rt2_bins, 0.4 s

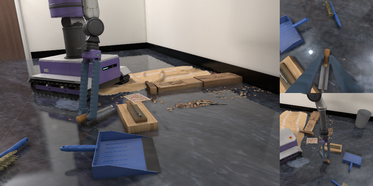R 524 -496 53, -2 -24 -97, -100 9 0, 30. Camera 1318 -1278 472, -51 81 -29, 86 51 -6

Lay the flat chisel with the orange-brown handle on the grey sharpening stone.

0 128 128 129 128 128 128 195
